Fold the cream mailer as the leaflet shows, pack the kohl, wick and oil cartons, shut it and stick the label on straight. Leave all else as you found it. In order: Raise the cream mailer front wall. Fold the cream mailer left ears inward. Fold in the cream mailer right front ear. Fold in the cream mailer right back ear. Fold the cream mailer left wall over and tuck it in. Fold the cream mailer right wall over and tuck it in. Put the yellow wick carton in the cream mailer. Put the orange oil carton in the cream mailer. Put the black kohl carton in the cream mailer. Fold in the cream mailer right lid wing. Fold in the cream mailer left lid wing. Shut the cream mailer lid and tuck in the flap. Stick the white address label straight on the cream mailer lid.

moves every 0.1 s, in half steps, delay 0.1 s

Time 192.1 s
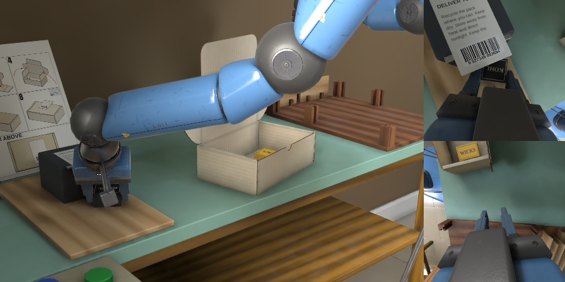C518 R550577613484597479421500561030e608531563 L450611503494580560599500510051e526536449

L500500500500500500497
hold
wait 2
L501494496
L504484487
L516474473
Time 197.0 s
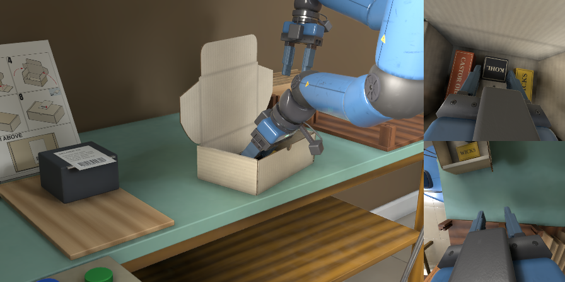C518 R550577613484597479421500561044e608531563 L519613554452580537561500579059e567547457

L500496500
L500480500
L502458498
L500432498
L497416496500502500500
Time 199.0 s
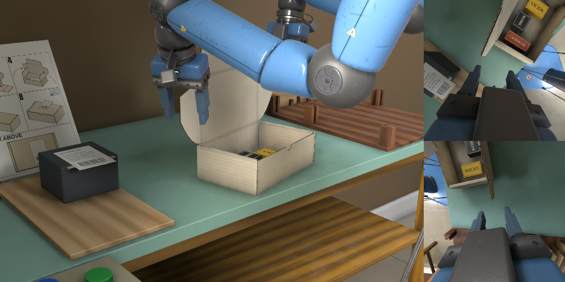C518 R537576600487597478421504561044e602530558 L483577520512595528591501458059e540540460

R460504449 L466488531488546498500
R480504471 L498494543492528499500
L530502552496510501500
L537504547
L527502534
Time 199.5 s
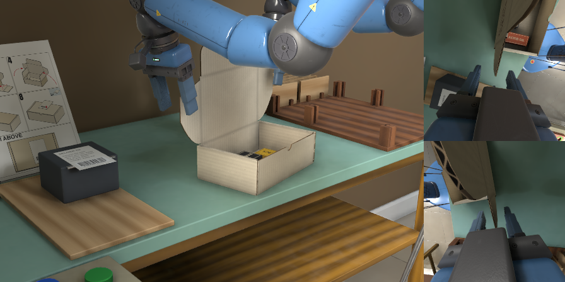C518 R531577593487597478421504561044e600531555 L484576532519597518579496438059e533534471

L515502518
hold
hold
hold
R502498500500500500460 L500498500500500500460
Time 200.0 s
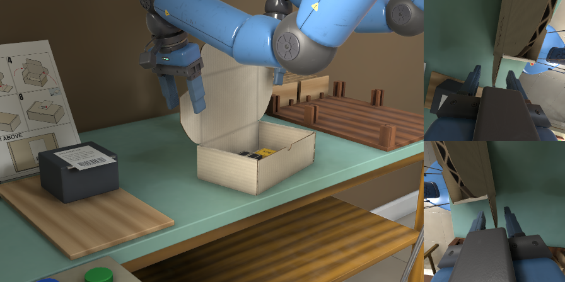C518 R531577593487597478421504561044e600531555 L486577534519597518579496439059e534534471

R502498500500500500460 L500498500500500500460
R500500500500500500460 L500500500500500500460
L500500498500500500460
R500498500500500500466 L500500498500500500460
hold
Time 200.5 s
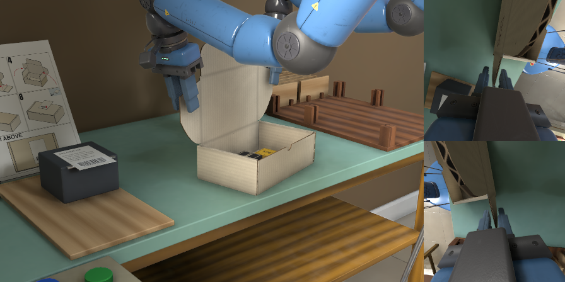C518 R531577593487597477421504561007e600531555 L486577534519597518579496439019e534534471

hold
hold
hold
hold
R500498498500502500500 L502498500500498500500
R503498495500512500500 L506498497500486502500
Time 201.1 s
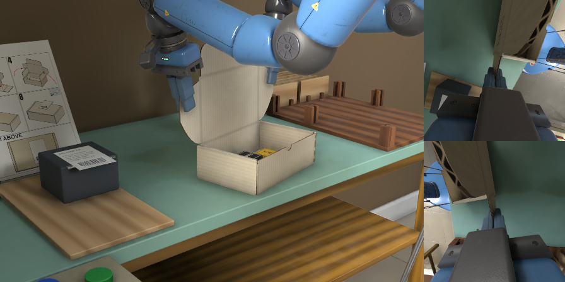C518 R532577593487597478422504562006e600531555 L486577534519597518579496439006e534534471

R507500491502526502500 L511498494502472502500
R510500486502540502500 L517498492503460504500
R510498482502548502500 L521498491503452504500
R509498480502552502500 L521500493503448504500
R509500480502554502500 L521500495503446504500
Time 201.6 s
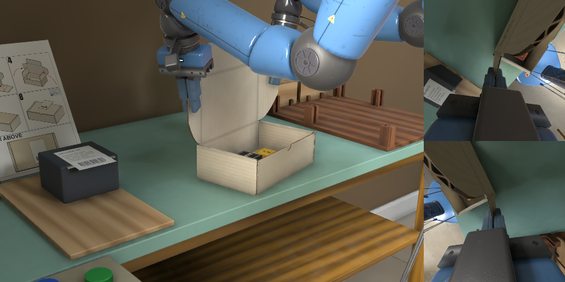C518 R534577590478597486450501586006e607537548 L490577531507597525596499473006e542540465

R509502479502552502500 L522500497502446502500
R507502479503552504500 L522500499502448502500
R507502477503554504500 L524500501503448504500
R505502477503552504500 L524502501505448503500
R505502475501552506500 L525502503507448503500
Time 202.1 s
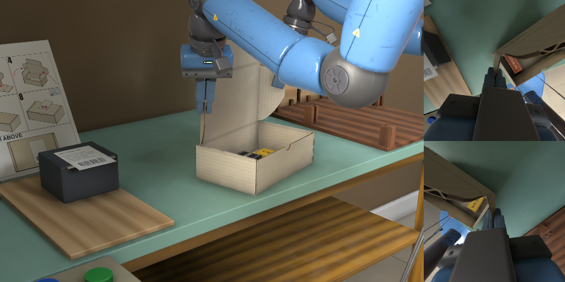C518 R536577585472596500493498600006e614542541 L495577531493596527598502519006e551544460

R503502475501552508500 L523502505507448503500
R501502478501552508500 L523502505507448503500
R499504478501550508500 L521504507508450503500
R497504478501550510500 L519504507511450505500
R497506478502550512500 L519504507511450505500
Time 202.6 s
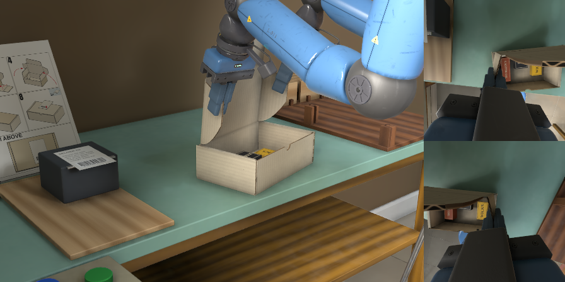C518 R536578578468593518546498589006e622546531 L501578532474593526574502567006e560547455

R501508478503546518500 L521506507515452508500
R505512479507538523500 L523510503520460513500
R513520480516522530500 L523518493523476521500
R520526481525508535500 L522524487527492531500
R524534482530500538500 L522530483528500538500
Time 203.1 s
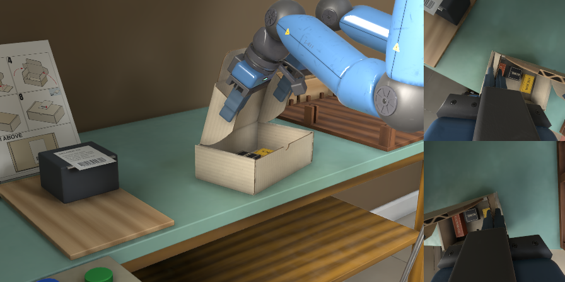C518 R538582573454580539569504572006e638549521 L507582532450580533551496586006e570549441

R524536486532496540500 L520532483528502540500
R519532489527496534500 L516530486525504535500
R513526492520498525500 L510526488520504527500
R506516497512498512500 L505514495510502515500
R502508500503500504500 L502506500
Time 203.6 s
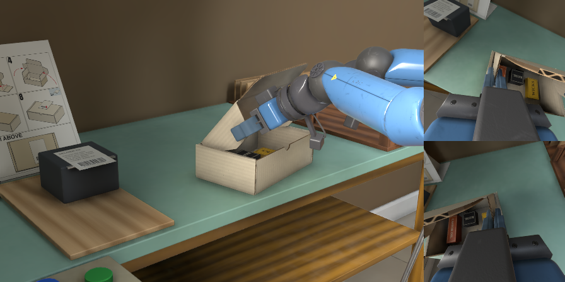C518 R542589570435554553565505576006e656548516 L511589529432555549555495583006e576548425

R500502500
R500502500500500500500
R500500500500500500524
L500498500
hold
hold
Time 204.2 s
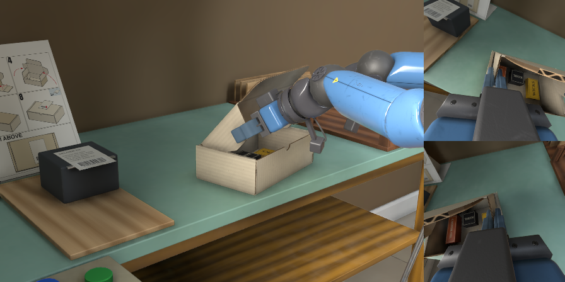C518 R542589570435555553566506575006e656548516 L511589529432555549555495583006e576548425

hold
hold
hold
hold
R504496497
R516486488
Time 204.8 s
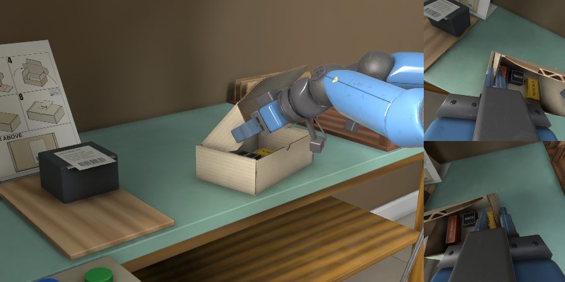C518 R542589570435555553566506575030e657548516 L511589529432555549555495583006e576548425

R531474477
R549462477500498500500
R563452485500496500500
R561448519500492498500
R552442553499488496500
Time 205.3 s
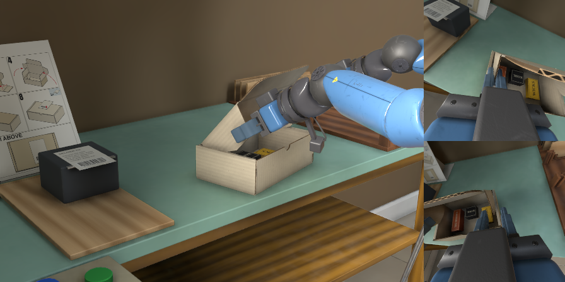C518 R556578567434555550563506577030e669544510 L511589529432555549555495583006e576548425

R517418548501482494500
R477398520501476492500
R447408483499474492500
R433434453499474492500
R423464426501476492500
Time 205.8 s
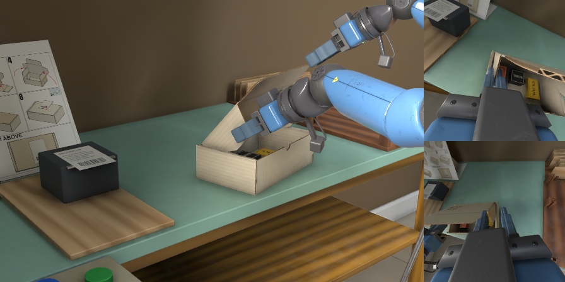C518 R549556569428560535546502589030e658547511 L511589529432555548555495583006e576548425

R416484405499476492500
R410492396499476492500
R410496396499476492500
R421500400499478494500
R436504408499480494500
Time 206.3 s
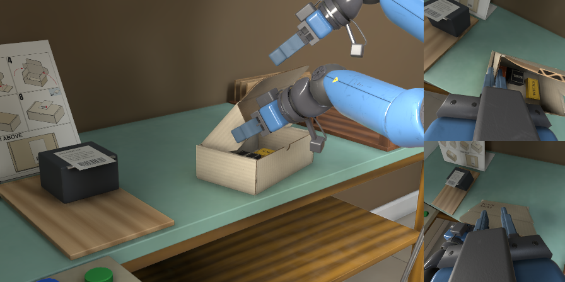C518 R526554542427566519525500597030e641549520 L511589529432555548555495583006e576548425

R469512436497486496500
R499518468
R510514488
hold
hold
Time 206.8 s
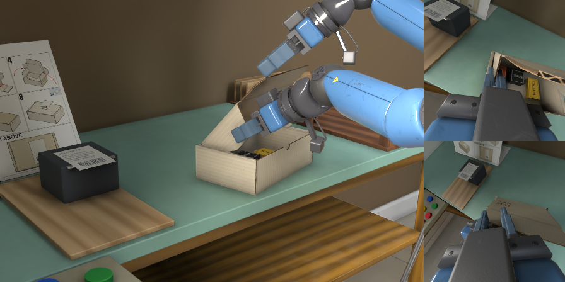C518 R523556532427567514520500598030e639549520 L511589529432555548555495583006e576548425

L500500500502500500500
hold
hold
R500500500502500500470 L500498500502500500540
L500498500502500500540
R500500500500500500500 L500498500500500502540
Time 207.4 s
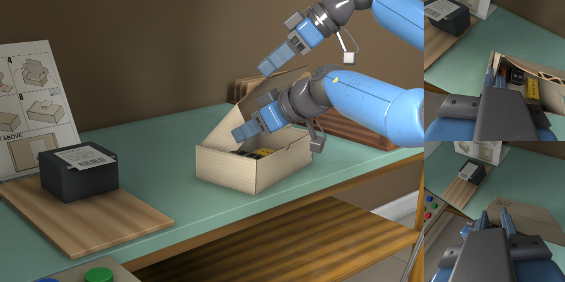C518 R523557532427567515520500598026e639549520 L511589529432555549555494583006e576548425

L500498500500500502540
L500500500502500500540
L500500500502500500540
L500500500500500500540
L500500500500500500538
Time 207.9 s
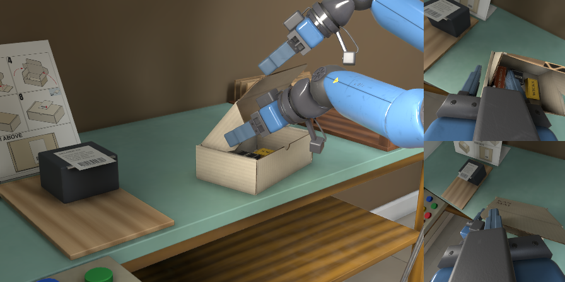C518 R523557532427567515520500598000e639549520 L511589529432554549555494583071e576548425

hold
hold
L502498498
L509492493
L520482487
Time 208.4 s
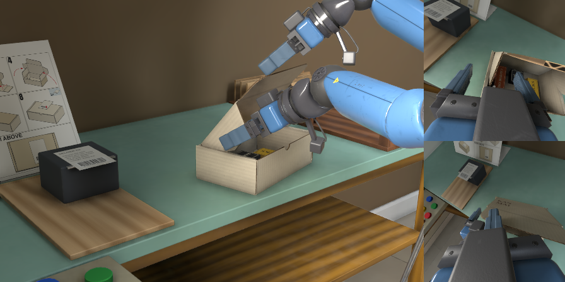C518 R523557532427567515520500598000e639549520 L512589528432554549555494583094e576548424

L535472475
L541466462498502500500
L517478447496510499500
L485494437494518499500
L475502449492520501500
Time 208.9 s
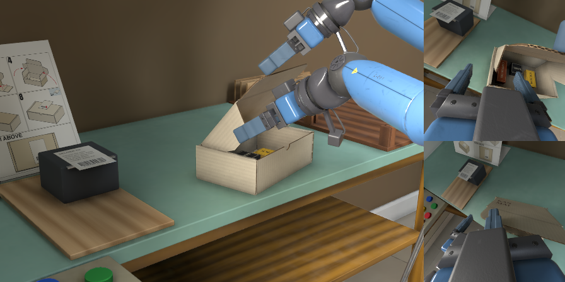C518 R523557533427567515520500598000e639549520 L516583516436556552561496579094e582544411

L477506469492520501500
L480508485488526500500
L481508495486532500500
L482508503484538498500
L485510508482544499500
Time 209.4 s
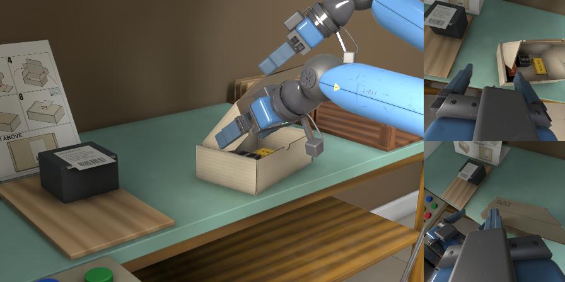C518 R523557532427567515520500598000e639549520 L511585512452563560580504560094e591544416

L486508516482548499500
L489508520480552499500
L491508520480552499500
L490510518482548499500
L490508516482544499500
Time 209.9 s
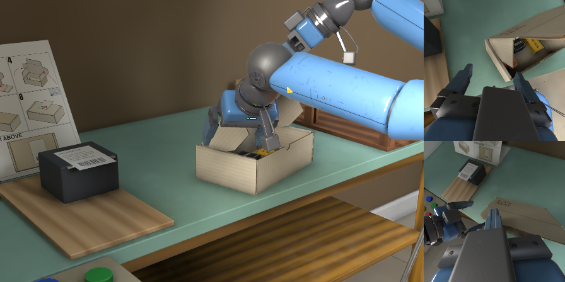C518 R523557532427567515520500598000e639549520 L507588517482575564598509516094e581548431

L492508513482544499500
L490508514482544499500
L490508514482544499500
L490506514482542501500
L490506514484542500500
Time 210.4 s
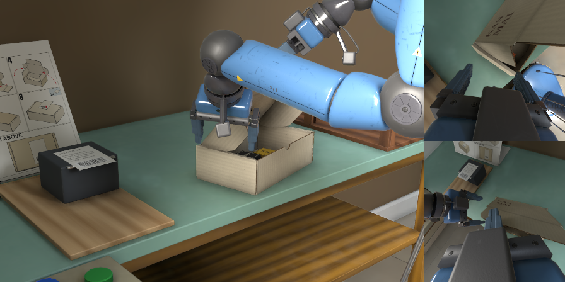C518 R523557532427567515520500598000e639549520 L505590521508585552596508473094e564548443

L490508514482544499500
L490510514482546499500
L497518519484538498500
L510532525490522499500
R505504495 L517536522496510501500
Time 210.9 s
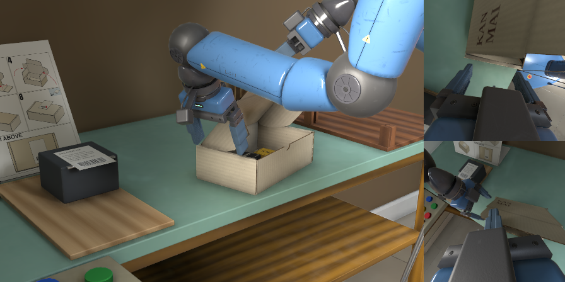C518 R523557533427567515520500598000e639549520 L504595526524591533580500440094e551545455

R513514490 L513530506498502500500
R524530482 L508522497
R536552473 L505516495500500498500
R540568470 L505516493498500498500
R538576472
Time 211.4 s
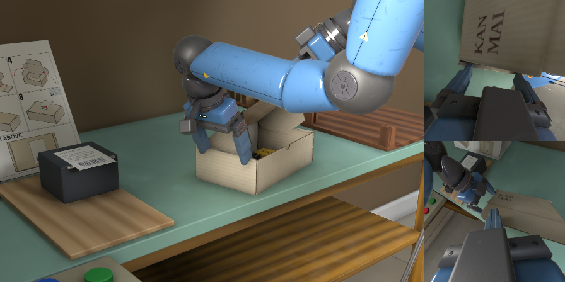C518 R530567527427567515520500598000e650548520 L505599527525591533580500439094e551545456

R533580475
R529584480
R524586482
R516586488
R507580493
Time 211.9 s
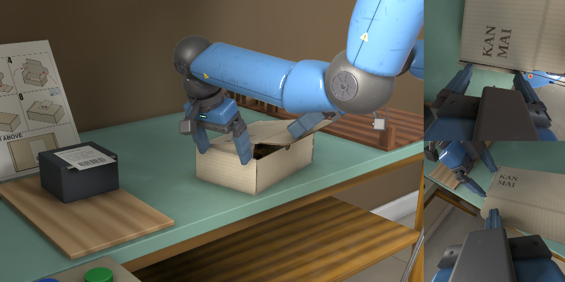C518 R538590522427567515520500598000e660547522 L505599527525591533580500439094e551545456

R496568501
R487558508
R482552513
R482544513
R491526507
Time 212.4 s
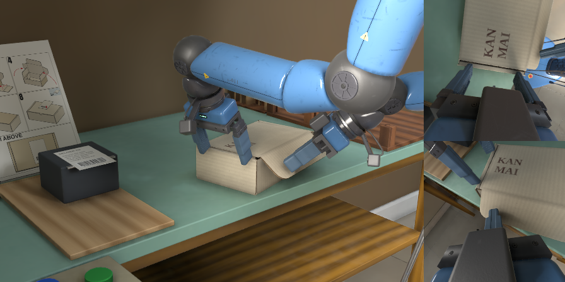C518 R535605523426566515519500598000e656548521 L505599527525591533580500439094e551545456

R507504495
R525488480
R540478470
R547474463
R540480468
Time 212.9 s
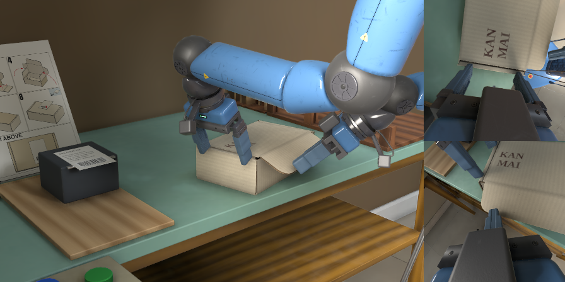C518 R542602519427567515520500598000e660547523 L505599527525591533580500439094e551545456

R518490485
hold
hold
hold
hold
R496456515
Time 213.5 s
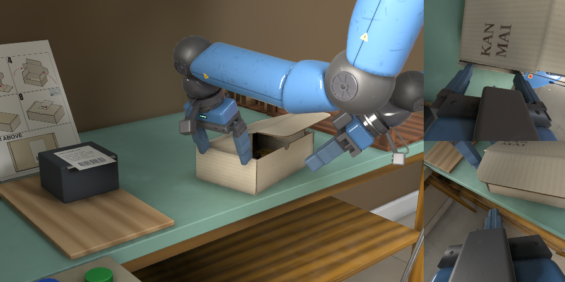C518 R546600516427567515520500598000e665546526 L505599527525591533580500439094e551545456

R488420530500498500500
R475452526
R465500513
R473502508
R489480506
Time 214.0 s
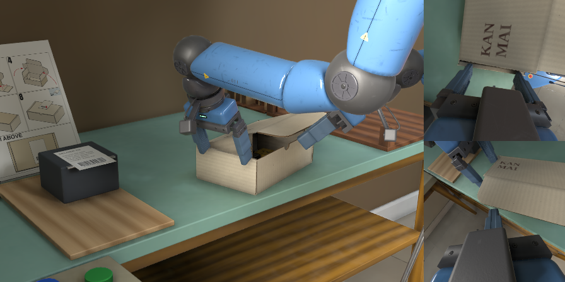C518 R540591521427567514519500598000e662547523 L505599527525591533580500439094e551545456

R491454507
R485444510
R483452510
R489466510
R514470500
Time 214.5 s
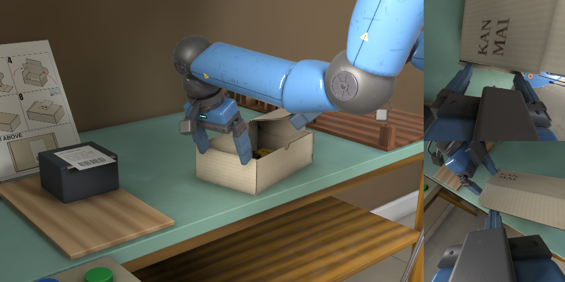C518 R537579523427567514519500598000e659547522 L505599527525591533580500439094e551545456

R533468493
R516470496
R488474502
R482484503
hold
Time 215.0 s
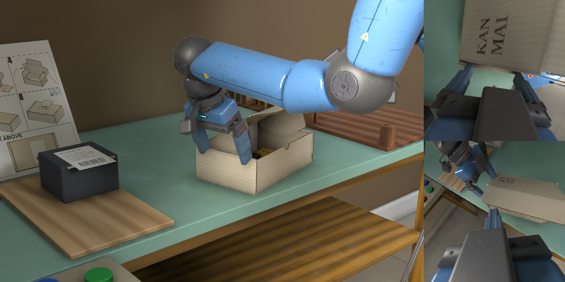C518 R540571523427567514519500598000e660547522 L505599527525591533580500439094e551545456

hold
R498500502
hold
R498500500
hold
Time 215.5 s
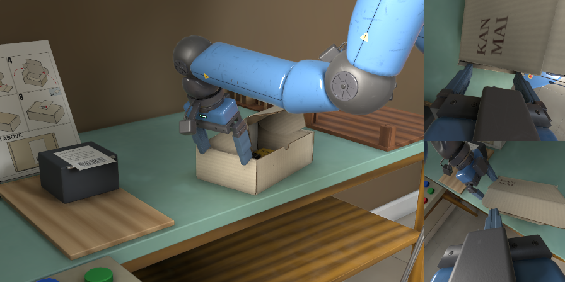C518 R539571523427567514519500598000e660547522 L505599527525591533580500439094e551545456

R490502501
R482506505
R482518505
R486534504
R489542506
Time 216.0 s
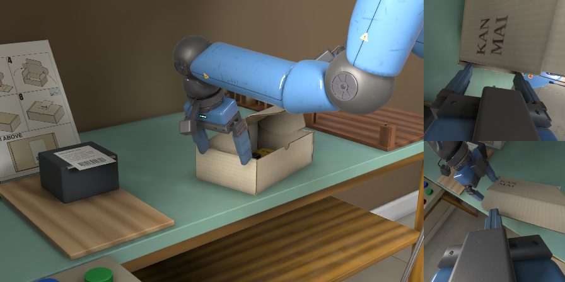C518 R536575524427567514519500598000e658548521 L505599527525591533580500439094e551545456

R485548508
R481550511
R478548515
R475540522
R474534528
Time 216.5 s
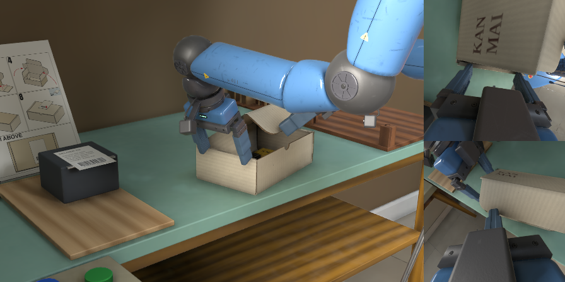C518 R532587527427567514518500598000e655548520 L505599527525591533580500440094e551545456

R478526527
R483516521
R490510512
R495504507
hold
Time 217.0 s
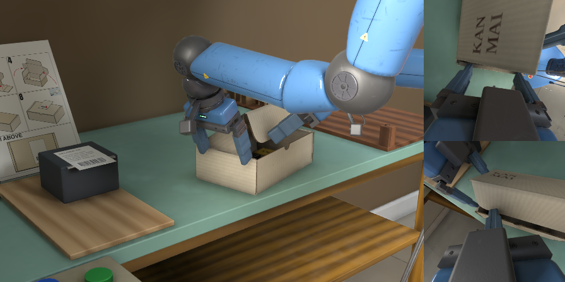C518 R528591530427567513518500598000e651548520 L505599527525591533580500440094e551545456

hold
R500512502499502494500
R502522502498500488500
R504530499497500480500
R506532499496500474500
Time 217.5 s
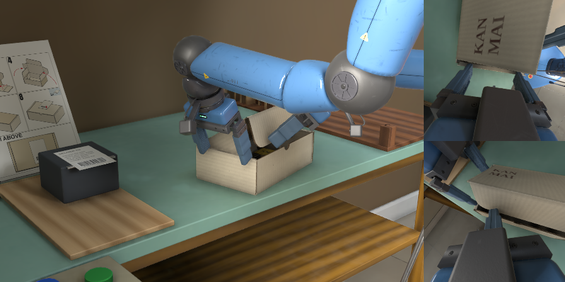C518 R529595530432573513518500598000e648549520 L505599527525591533580500440094e551545456

R506528499494500471500
R506522499494500473500
R504512499498500484500
hold
hold
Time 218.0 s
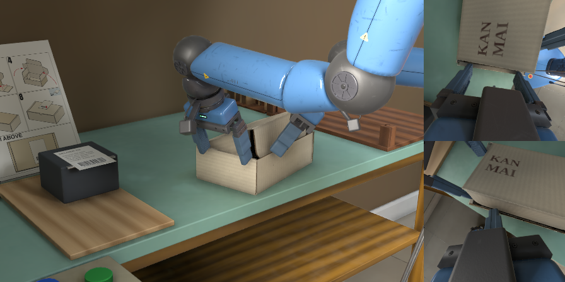C518 R531599529446583510518500598000e642549520 L505599527525591533580500440094e551545456

hold
R509468495499502492500
R517430490498502486500
R511408492498500484500
R500410502495500482500
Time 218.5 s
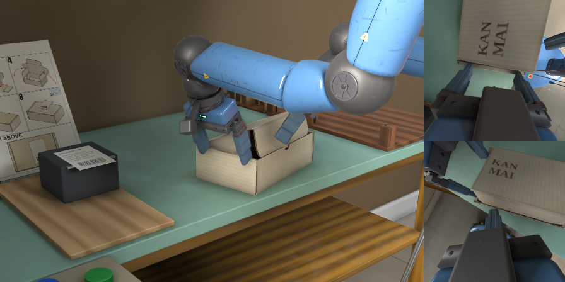C518 R533586528452587509518500598000e640549520 L505599527525591533580500440094e551545456

R476444530496500488500
R455482553
R447500564
R450504560
R471510535
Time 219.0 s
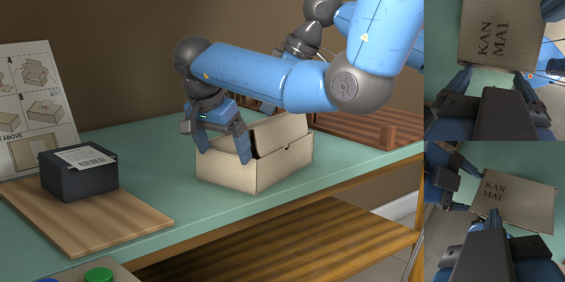C518 R523580541457590508518501598000e624547523 L505599527525591533580500440094e551545455

R495518507
R509528493
R513538490
R511544490
R509546493
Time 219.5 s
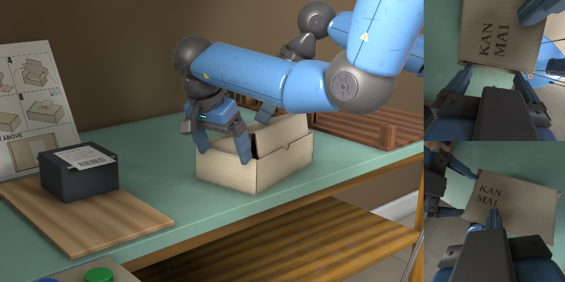C518 R524588540457590508518500598000e627548523 L505599527525591533580500440094e551545456

R507546495
R504542497
R502532498
R500520500
R500512500
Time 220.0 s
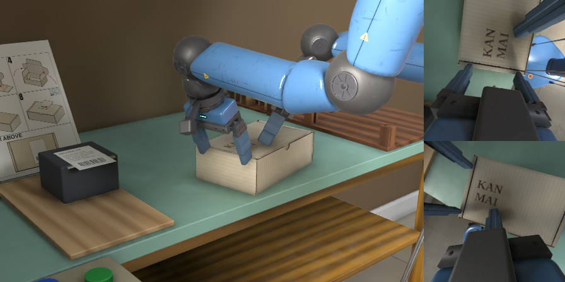C518 R525597539456590508518500598000e629548522 L505599527525591533580500440094e551545456

hold
hold
R498484500 L505496495496500499460
R501466504502498498500 L503472493498500500460
R508456525504484497500 L485442492505500507460
R521460549508470497500 L465428483514502512500
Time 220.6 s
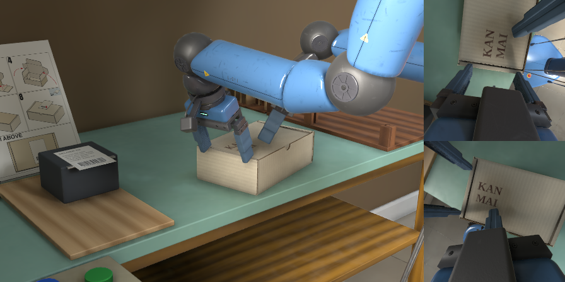C518 R525593540457590508516499599000e629548523 L505595526524591533580500440094e552545455

R530474570509456495500 L435438469529502522460
R536488584511448494500 L405460457539504535470
R537494590513444494500 L387480445538504541500
R537496590515444492500 L380494440535504544500
R537498590515444492500 L380500438529506544500
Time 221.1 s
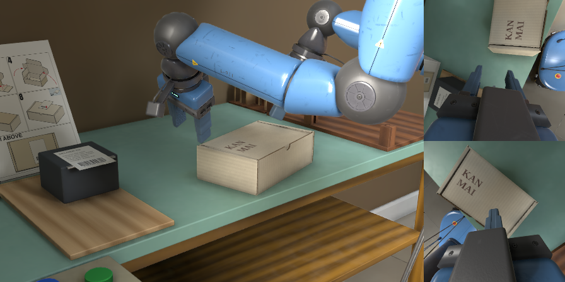C518 R535587562461592498471490595000e627547528 L482583515501581558572540443044e553547446

R539496589513444492500 L380502436521508546500
R541496591513444492500 L375502433514508544500
R539496587513446494500 L382504436512508541500
R530496570511458494500 L421516455506506527500
R519498546507470495500 L463526479502502514500
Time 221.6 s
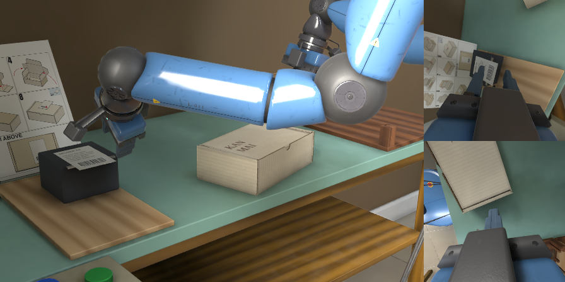C518 R544587584469595491430484570000e622545537 L453583499479567571547571447044e544544443

R511498523506484497500 L489518493
hold
R502500500
hold
hold
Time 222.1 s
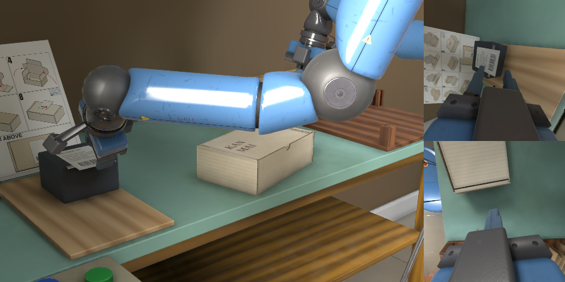C518 R547586590472596491421483559000e620544541 L448587496476565572542574448044e541544442

hold
hold
L500500500
L500500502
hold
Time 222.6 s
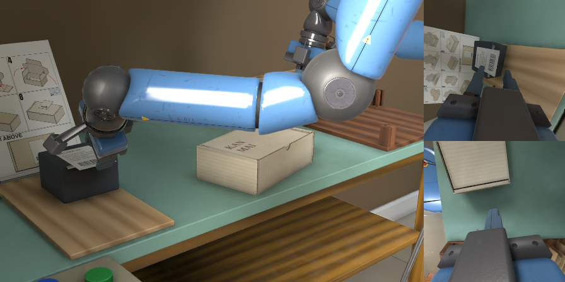C518 R547586590472596491421483559000e620544541 L448587496476565572542574448044e541543443

L500500500
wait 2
L495510511
L491520523
L488528532
L487532534
